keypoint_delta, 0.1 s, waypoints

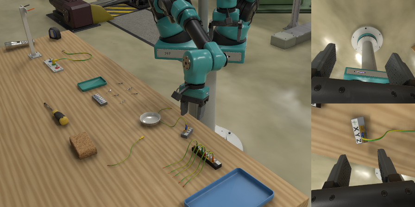R 85 709 1067, -9 98 -15, -86 -1 51, 52. L 236 528 1319, 0 100 0, -97 0 26, 94. Camera 1574, -3 53 85, 100 6 0

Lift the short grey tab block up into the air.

R499504500493499503507499495 L500500500
